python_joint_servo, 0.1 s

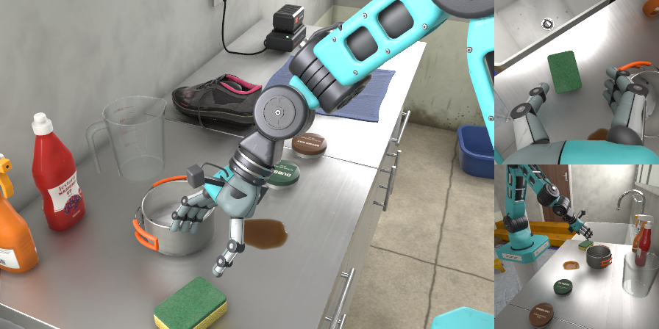R joints 16 24 122 -34 16 28, 479 36 112, 36 45 -82, 85 -52 9, 80, tips 0 -48 122, 19 47 124, 0 47 124, -19 47 124. Camera 213 484 619, 33 -75 -58, -92 -40 0
arm.servo_j([0.286, 0.413, 2.137, -0.591, 0.281, 0.492])
arm.gripper.move(0.080)
arm.move_thumb(0.000, -0.048, 0.122)
arm.move_index(0.019, 0.047, 0.124)
arm.move_middle(0.000, 0.047, 0.124)
arm.move_ring(-0.019, 0.047, 0.124)

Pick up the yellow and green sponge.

arm.servo_j([0.235, 0.472, 2.070, -0.605, 0.380, 0.461])
arm.move_thumb(0.000, -0.049, 0.122)
arm.move_index(0.019, 0.047, 0.123)
arm.move_middle(0.000, 0.047, 0.123)
arm.move_ring(-0.019, 0.047, 0.123)
